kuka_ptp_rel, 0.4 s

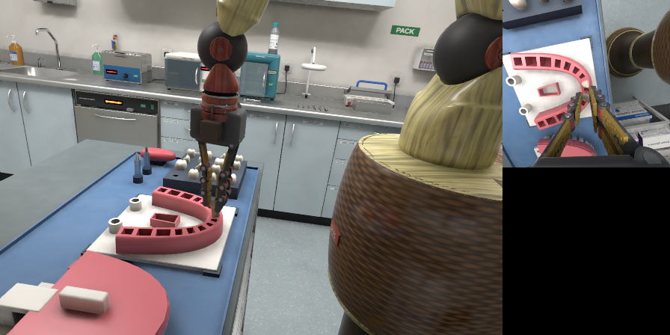R joints -1 9 41 109 0 22 -75, 458 8 104, 0 0 -100, -97 25 0, 16. Torso joints 346. Base. Camera 415 565 404, -4 -92 -38, -100 0 10

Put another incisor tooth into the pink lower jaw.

PTP_REL {A1 0.13, A2 0.32, A3 0.26, A4 -0.12, A5 0.00, A6 -0.45, A7 -0.13}
GRIP(0.0)
